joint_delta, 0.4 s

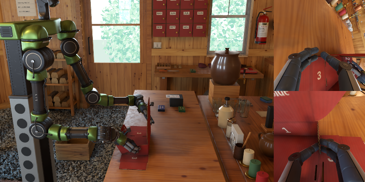R joints 0 -11 103 56 -60 47, 558 -123 863, 79 10 -61, 13 -99 0, 0, tips 0 -6 143, 12 7 144, -12 8 147. L joints 22 14 71 87 -93 58, 616 211 884, 52 -61 -60, -11 -75 66, 5, tips 0 12 145, 12 -10 146, -12 -11 147. Torso joints 654. Base. Camera 716 -1502 1650, -11 95 -30, 99 11 -1

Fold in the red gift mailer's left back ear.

R499508480499497502500t500522487i500481493m500478488 L471491458527525499501t500500500i500500500m500500500 T499 B500500500
